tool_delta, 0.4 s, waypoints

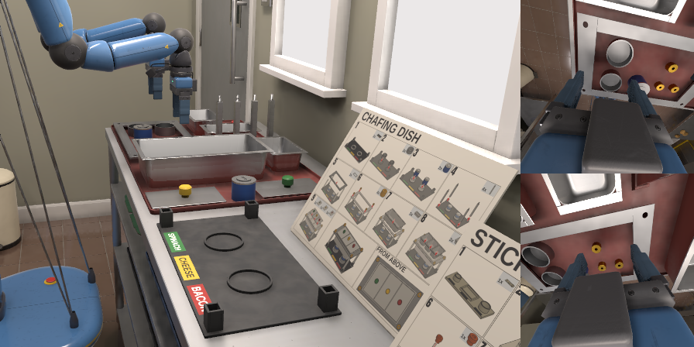R -225 380 1628, 0 100 0, 35 0 -94, 82. L -339 350 1827, 0 100 0, 35 0 -94, 82. Base. Camera 490, 1 32 95, 100 -4 0

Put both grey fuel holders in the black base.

R488439534500500500500 L438524556500500500500 B500500500
